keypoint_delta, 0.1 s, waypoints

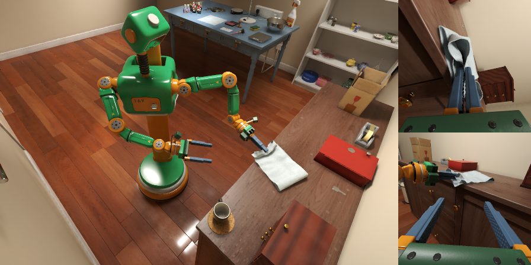R 80 724 563, 99 11 -6, -6 0 -100, 80. L 348 733 596, 59 14 -79, -9 -97 -24, 3. Camera 1554, 3 72 69, 100 -5 0

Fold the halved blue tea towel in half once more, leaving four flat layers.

R500501500501498500500499500 L500489503498526502495517502
